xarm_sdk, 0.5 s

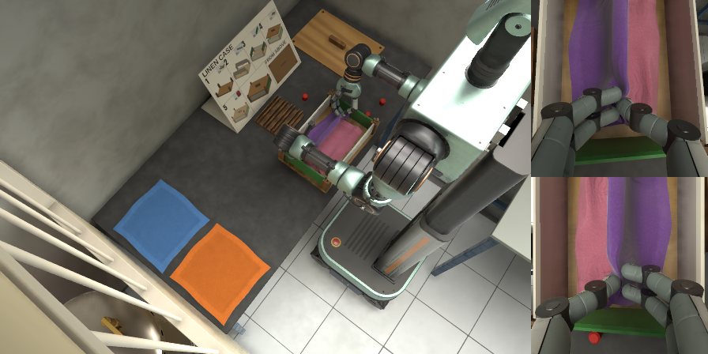R 380 -109 917, -13 37 -92, 99 4 -13, 1, tips 0 -8 143, 12 10 145, -12 10 145. L 381 74 917, -14 -47 -87, -99 7 12, 0, tips 0 6 142, 12 -6 145, -12 -7 145. Base. Camera 46 702 2368, 25 -28 -93, -78 -63 -2
right.set_servo_cartesian([380.2, -108.5, 916.7, -172.1, -22.1, 89.3])
right.set_gripper_position(4)
right.move_thumb(0.0, -7.8, 142.5)
right.move_index(11.5, 10.1, 144.7)
right.move_middle(-11.5, 9.7, 145.0)
left.set_servo_cartesian([381.1, 73.5, 917.2, 171.9, -28.4, -90.3])
left.set_gripper_position(0)
left.move_thumb(0.0, 5.7, 142.4)
left.move_index(11.5, -6.2, 144.7)
left.move_middle(-11.5, -7.4, 145.0)
base.move(0.0, 0.0, 0.0)

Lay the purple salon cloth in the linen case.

right.set_servo_cartesian([360.8, -108.1, 903.1, -170.8, -22.0, 89.3])
right.set_gripper_position(0)
right.move_thumb(0.0, 10.0, 132.2)
right.move_index(11.5, -5.9, 137.5)
right.move_middle(-11.5, -5.3, 138.0)
left.set_servo_cartesian([361.2, 73.3, 903.2, 170.6, -28.4, -90.2])
left.move_thumb(0.0, -11.9, 131.9)
left.move_index(11.5, 9.4, 136.8)
left.move_middle(-11.5, 8.3, 137.0)
base.move(0.0, 0.1, 0.0)
